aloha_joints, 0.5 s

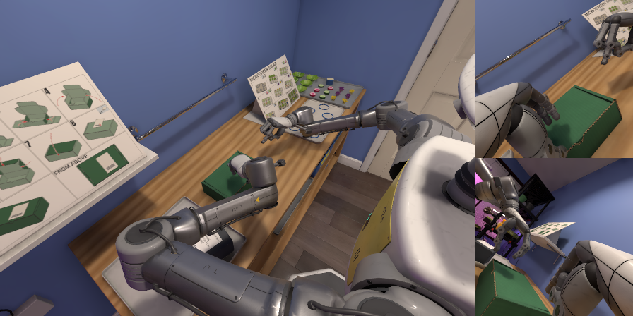R joints 17 70 -40 92 -3 45 63, 585 -313 141, 34 68 -65, 30 57 76, 0, tips 23 48 87, 19 51 134, 7 47 80, -11 43 72. L joints 77 31 -92 123 20 -78 105, 543 -103 134, 16 -17 -97, -93 31 -20, 43, tips 14 -21 134, 25 -80 136, 6 -80 135, -11 -80 131. Torso joints 662. Base. Camera 202 338 762, 46 -55 -69, -80 -60 -5
[1.338, 0.533, -1.609, 2.151, 0.343, -1.355, 1.836, 0.41, 0.014, -0.021, 0.134, 0.025, -0.080, 0.136, 0.006, -0.080, 0.135, -0.011, -0.080, 0.131, 0.290, 1.220, -0.699, 1.602, -0.059, 0.790, 1.107, 0.00, 0.023, 0.048, 0.087, 0.019, 0.051, 0.134, 0.007, 0.047, 0.080, -0.011, 0.043, 0.072, 0.662, 0.000, 0.000, 0.000]

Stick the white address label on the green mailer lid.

[1.112, 0.994, -1.569, 2.202, -0.036, -0.521, 1.610, 0.32, 0.014, -0.023, 0.135, 0.025, -0.076, 0.135, 0.006, -0.076, 0.135, -0.011, -0.077, 0.131, 0.286, 1.217, -0.691, 1.596, -0.067, 0.795, 1.114, 0.00, 0.023, 0.048, 0.087, 0.018, 0.052, 0.135, 0.007, 0.047, 0.080, -0.011, 0.043, 0.071, 0.661, 0.000, 0.000, 0.000]
